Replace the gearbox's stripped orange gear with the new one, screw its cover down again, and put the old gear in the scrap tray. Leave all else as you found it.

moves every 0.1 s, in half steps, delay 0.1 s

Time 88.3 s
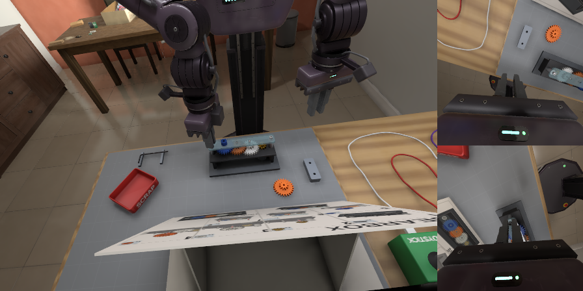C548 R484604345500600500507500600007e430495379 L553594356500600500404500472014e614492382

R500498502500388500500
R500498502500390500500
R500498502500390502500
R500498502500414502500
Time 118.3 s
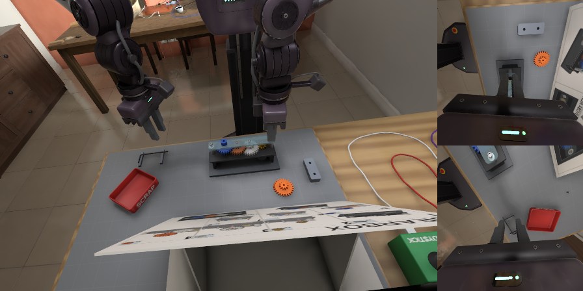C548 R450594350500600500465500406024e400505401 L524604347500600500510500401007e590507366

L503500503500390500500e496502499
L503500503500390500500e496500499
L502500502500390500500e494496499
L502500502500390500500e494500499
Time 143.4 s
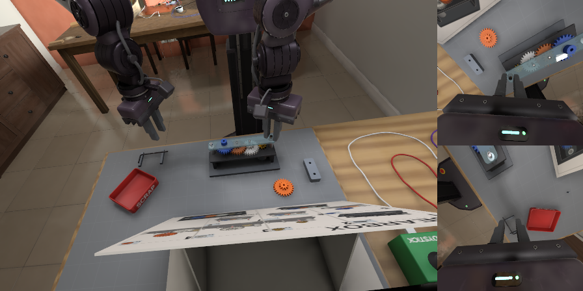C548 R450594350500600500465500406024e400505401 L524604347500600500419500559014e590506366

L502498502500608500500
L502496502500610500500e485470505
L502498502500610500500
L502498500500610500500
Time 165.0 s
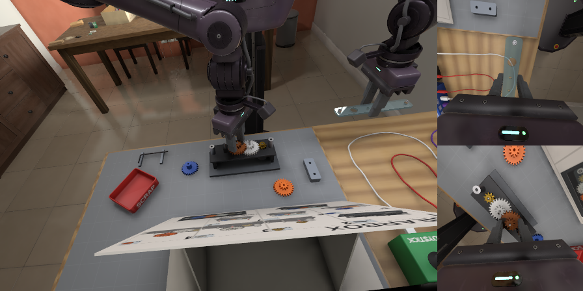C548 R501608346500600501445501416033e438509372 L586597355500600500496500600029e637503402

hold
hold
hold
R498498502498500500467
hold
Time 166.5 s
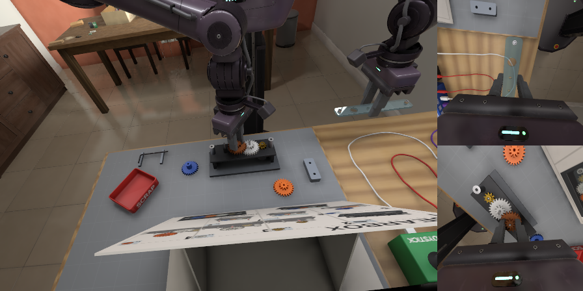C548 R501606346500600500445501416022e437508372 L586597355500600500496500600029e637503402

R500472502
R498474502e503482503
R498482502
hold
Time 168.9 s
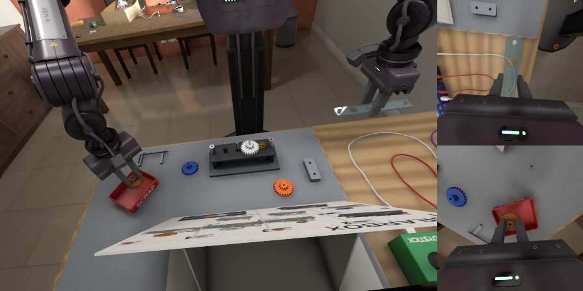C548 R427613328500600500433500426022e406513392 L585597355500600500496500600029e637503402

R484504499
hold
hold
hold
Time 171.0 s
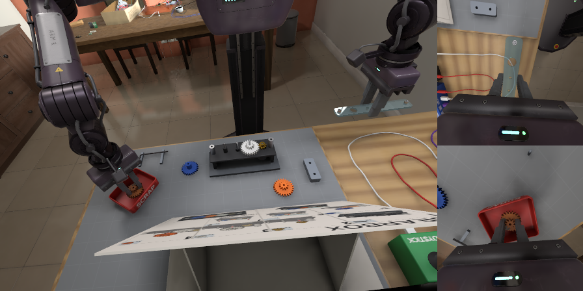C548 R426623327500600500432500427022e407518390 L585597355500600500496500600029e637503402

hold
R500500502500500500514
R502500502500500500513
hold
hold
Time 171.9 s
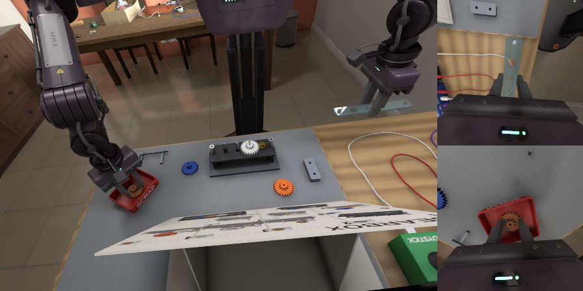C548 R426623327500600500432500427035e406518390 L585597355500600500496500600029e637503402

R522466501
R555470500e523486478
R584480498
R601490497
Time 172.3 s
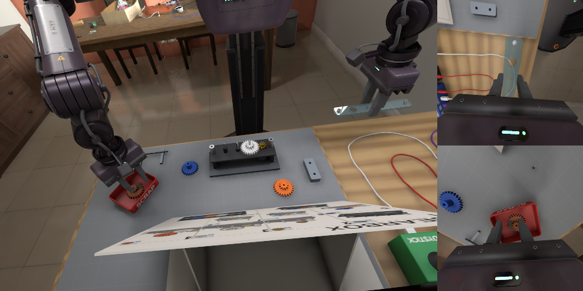C548 R436617326500600499432500427035e409515388 L585597355500600500496500600029e637503402

R605498498
R605498496
R605500498e563502456
R603500498
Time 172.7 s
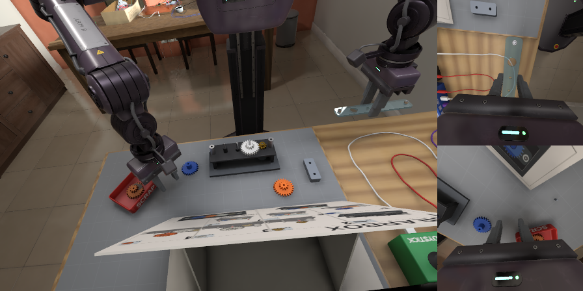C548 R460617325500600500432500427035e420516380 L585597355500600500496500600029e637503402

R603498496
R605500496
R605500498
R603500498
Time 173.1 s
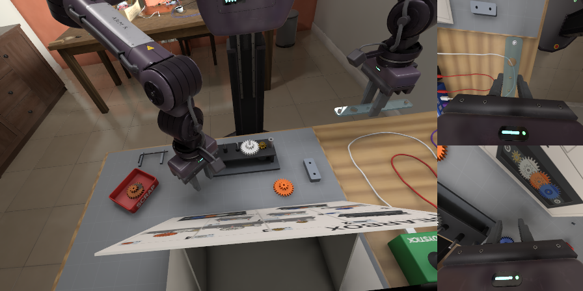C548 R483617324500600500432500427035e434518372 L586597355500600500496500600029e637504403

R603500496e587510474
R601500497500500500500e591508477
R603498498e598508484
R603500498
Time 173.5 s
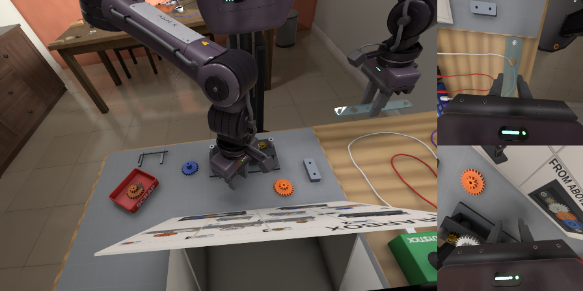C548 R506617323500600500432500427035e454520367 L586597355500600500496500600029e637503402

R597500498
R588498498
R568498498
R543498501
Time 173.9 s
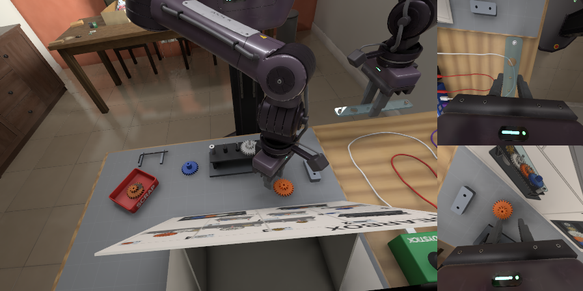C548 R526617322500600500432500427035e473523368 L586597355500600500496500600029e637503402

R522498501
hold
hold
hold
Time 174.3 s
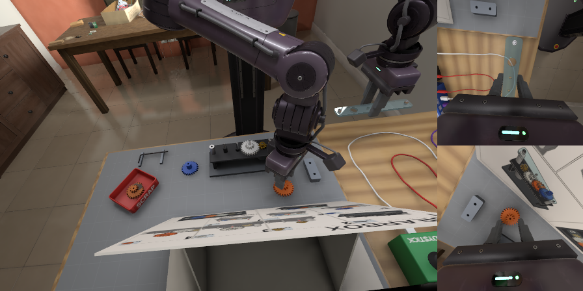C548 R529617321500600500432500427035e476523368 L586597355500600500496500600029e637503402

hold
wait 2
R495498503
R493498503
hold
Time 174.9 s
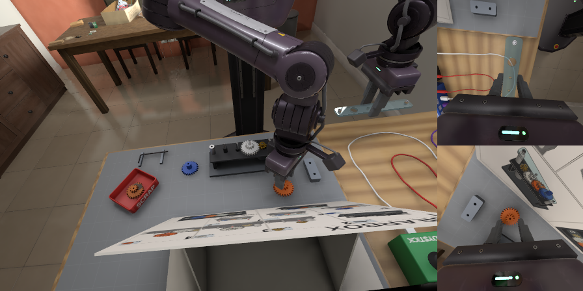C548 R528617321500600500432500427035e476523368 L586597355500600500496500600029e637503402

hold
hold
R499516504500492500500
R502532502500486500500
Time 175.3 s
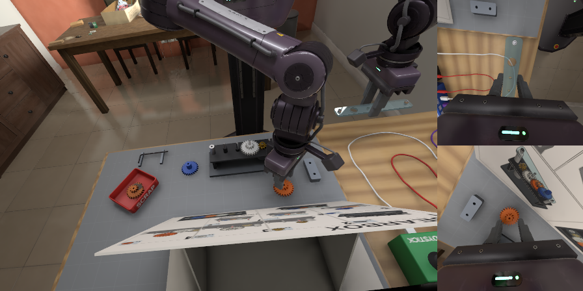C548 R528619321500600500434500425035e476524368 L586597355500600500496500600029e637503402

R502532502500490500500
R499524504
R497512503498498500500
hold
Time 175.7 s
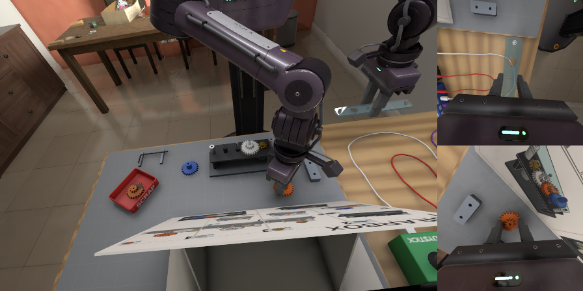C548 R529624321500600500438500422035e478527369 L586597355500600500496500600029e637503402

R497498503500500500500
R497498503
hold
hold
R497498503500500500466
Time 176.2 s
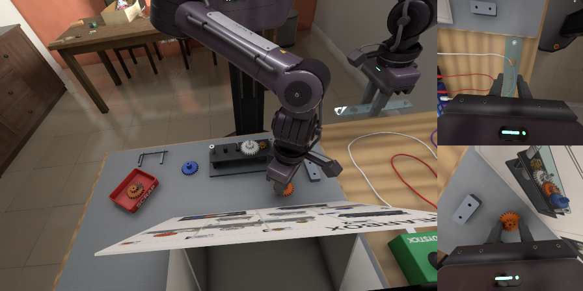C548 R529624321500600500438500422035e478527369 L586597355500600500496500600029e637503402

hold
hold
hold
hold
hold
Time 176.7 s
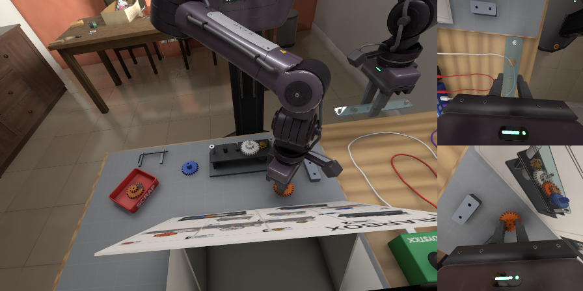C548 R529624321500600500438500422022e478527369 L586597355500600500496500600029e637503402

R497496503
R497486503
R497474503
R497468503
R498470502
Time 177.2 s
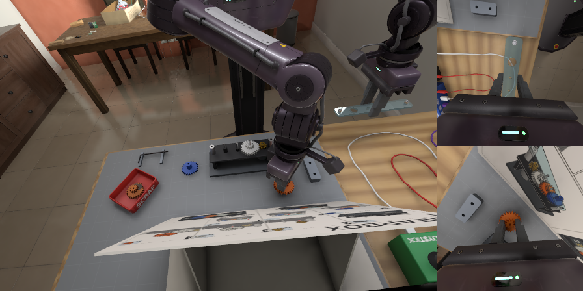C548 R529620321500600500438500422022e477525369 L586597355500600500496500600029e637503402

R497482503
hold
hold
hold
R492484509
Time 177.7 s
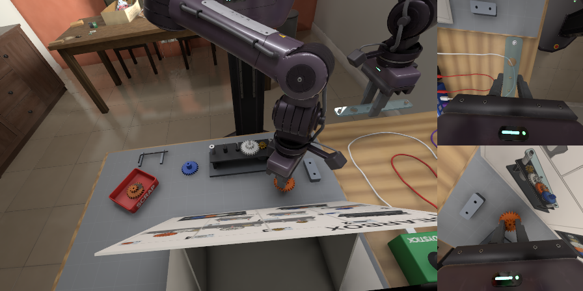C548 R529618321500600500438500422022e477524369 L586597355500600500496500600029e637503402

R485466513
R475446523500498498500e458456495
R464434533500496500500e447438497
R452432541500494500500e440428503
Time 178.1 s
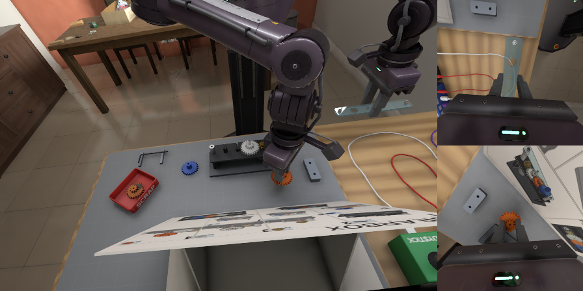C548 R525609324500600500439500421022e466514367 L586597355499600500496500600029e637503402

R444440549502494500500e432434510
R437454556502496500500e424454512
R432474561502496500500e419474513
R432492561502494500500
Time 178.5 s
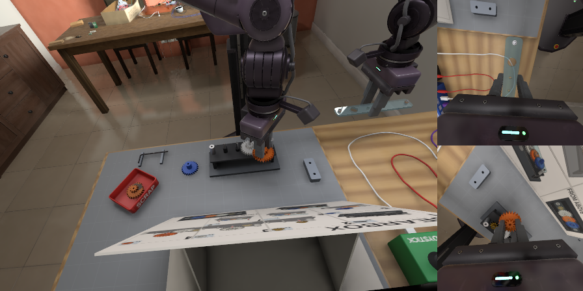C548 R513598335500600499442500419022e449503370 L586597355499600500496500600029e637503402

R437502556
R456512542500498500500
R477516524500498500500
R490510510
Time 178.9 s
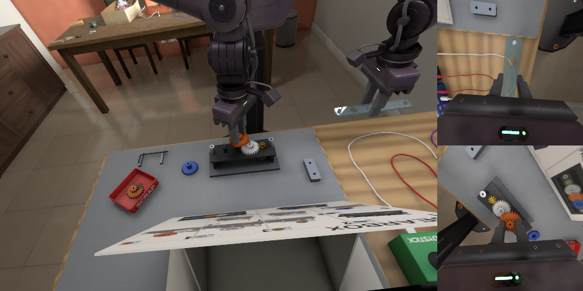C548 R502599345500600500444500417022e438504373 L585597355500600500496500600029e637503402

R497502503
hold
hold
hold
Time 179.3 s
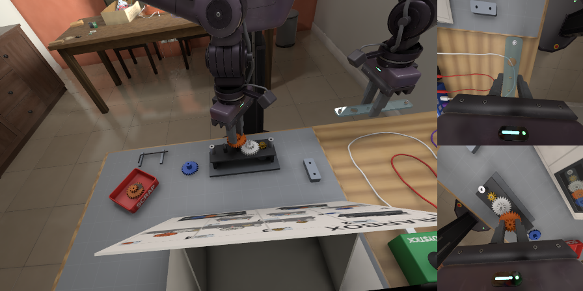C548 R501600346500600500444500417022e438504373 L586597355500600500496500600029e637503402

R498504502
R498508502
R498508502
R498506502
R499506504
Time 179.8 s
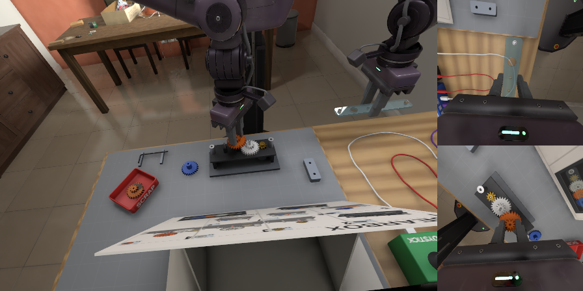C548 R501602346500600500444500417022e438505373 L586597355500600500496500600029e637503402

R499504504
hold
R498500502
hold
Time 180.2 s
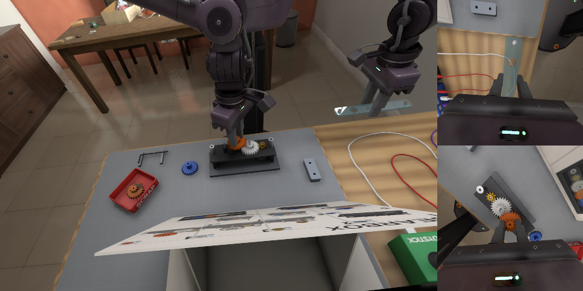C548 R501603346500600500444500417022e438505372 L586597355500600500496500600029e637503402

hold
R498506502
R498512502
R497516503
R497516503
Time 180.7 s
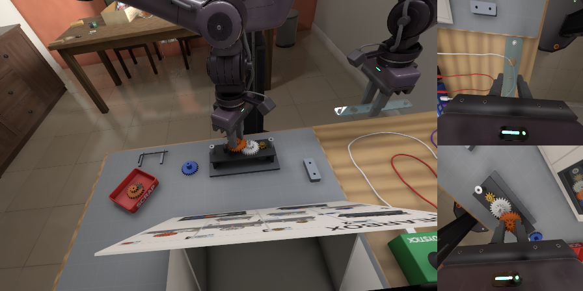C548 R501605346500600500444500417022e438507372 L586597355500600500496500600029e637503402

R498514502
R498512502
hold
hold
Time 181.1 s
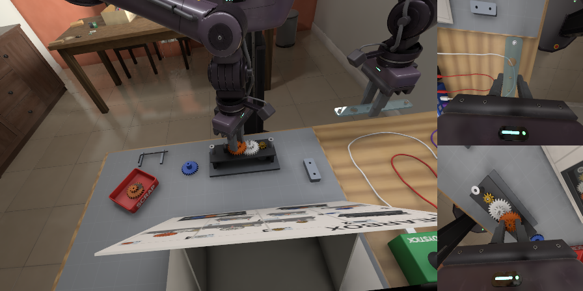C548 R501608346500600500444500417022e438508372 L586597355500600500496500600029e637503402

hold
R498500502500500500515
R498500502500500500510
hold
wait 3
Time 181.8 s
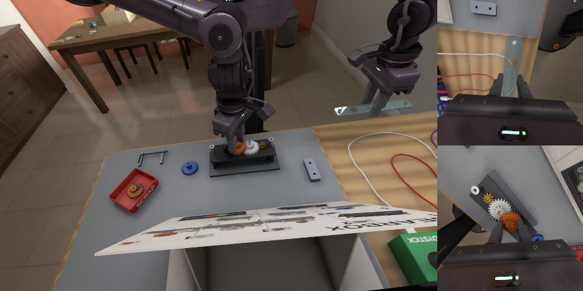C548 R501608346500600500444500417032e438508372 L586597355500600500496500600029e637503402

R499490504
R499472504e501480504
R479462502498498500500
R447466499500494500500
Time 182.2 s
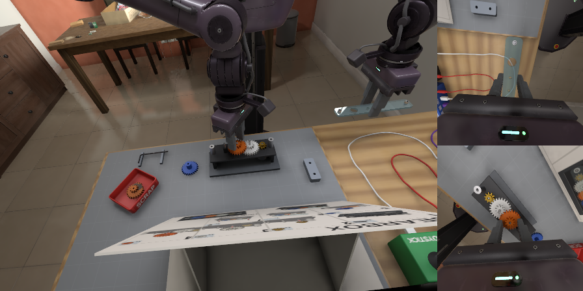C548 R499603346500600499445499417032e437505373 L586597355500600500496500600029e637504402

R419476497500488500500
R401490495500484500500
R395508496500482500500e435496537
R399528495500482500500e446504533
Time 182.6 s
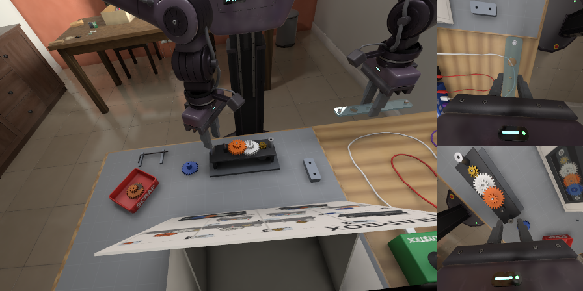C548 R480601344500600500454500411032e422502381 L585597355500600500496500600029e637503402

R417548496500482500500
R437564499500486500500
R457560499500490500500
R476542499
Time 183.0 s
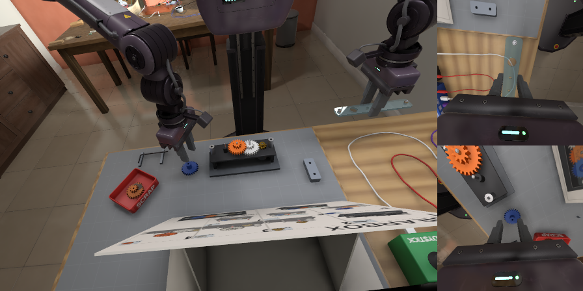C548 R465613343500600500464500407032e415508385 L585597355500600500496500600029e637503402

R487522501500498502500
R495508503
hold
hold
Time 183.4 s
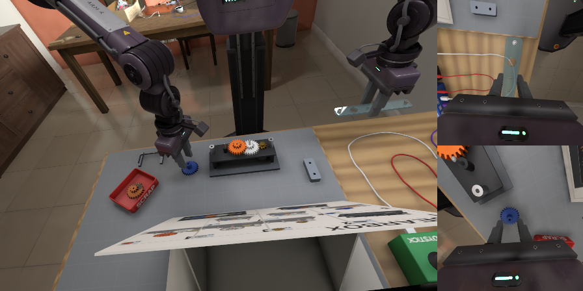C548 R464617343500600500465500406032e414509384 L586597355500600500496500600029e637503402

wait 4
R502498502
hold
hold
hold
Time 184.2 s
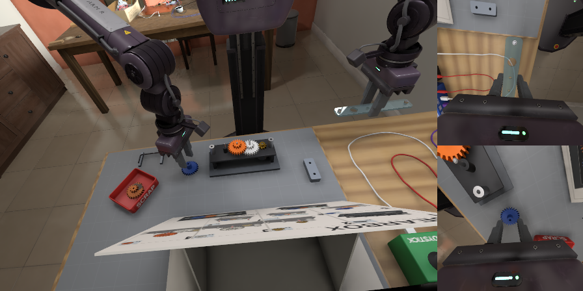C548 R464617343500600500465500406032e415509384 L586597355500600500496500600029e637503402

R500516502500500498500
R500530500
R498532500
R498524502
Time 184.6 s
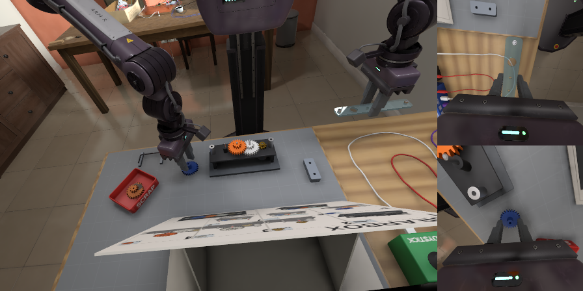C548 R464622343500600500465501406032e415512383 L585597355500600500496500600029e637503402

R499512504
hold
hold
hold
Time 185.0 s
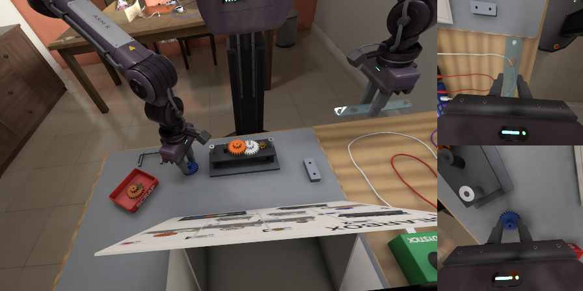C548 R464623343500600500465500406032e415513383 L586597355500600500496500600029e637503402

hold
R500500502500500500469
hold
R500498502
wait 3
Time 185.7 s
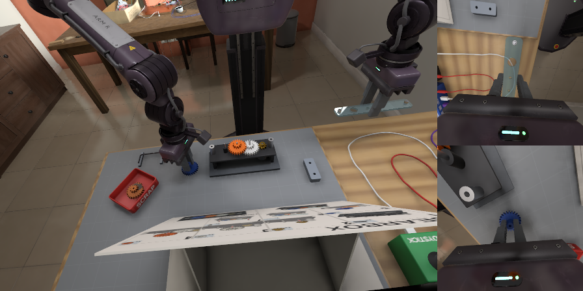C548 R464623343500600500465500406014e416513383 L586597355500600500496500600029e637503402

R500492502
R500480502
R500470502e499480504
R498470502
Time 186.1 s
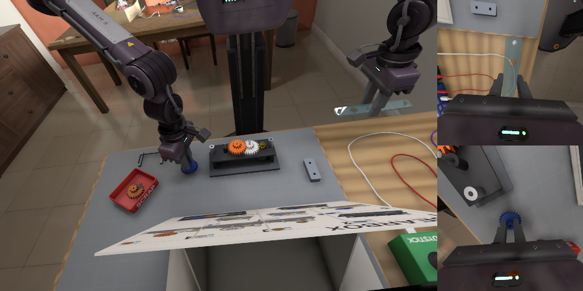C548 R464620343501600500465500406014e415511384 L585597355500600500496500600029e637504402

R498476502
hold
hold
hold
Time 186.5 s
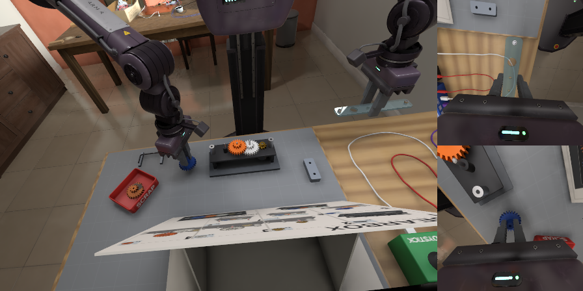C548 R464617343500600500465500406014e415509384 L585597355500600500496500600029e637504403

hold
R505482503500502500500
R514460503500506500500
R526438504498510500500
R542426505500516500500
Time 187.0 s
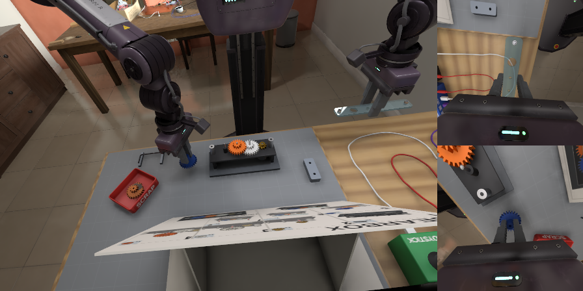C548 R466611343500600500462500407014e415506385 L585597355500600500496500600029e637504403

R562428507500520500500e532468484
R578442509500522500500e549472474
R586466508500520500500
R584488508502518500500
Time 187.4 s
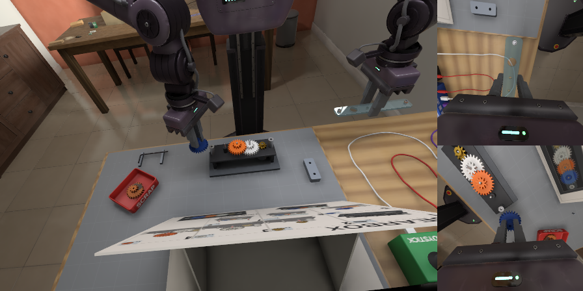C548 R481597345500600500449500414014e423501380 L585597355500600500496500600029e637503402

R564504508500512500500
R536512506500506498500
R513508505
hold
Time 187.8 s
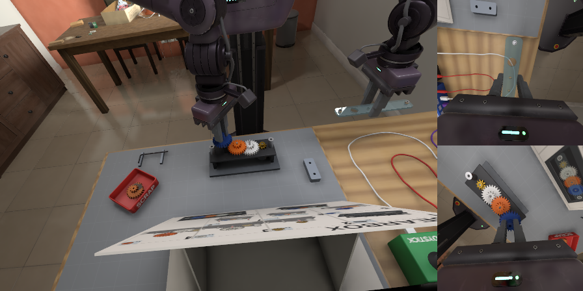C548 R493599345500600501442501418014e430503376 L586597355499600500496500600029e637503402

R498498502498500500500
hold
hold
R500504502
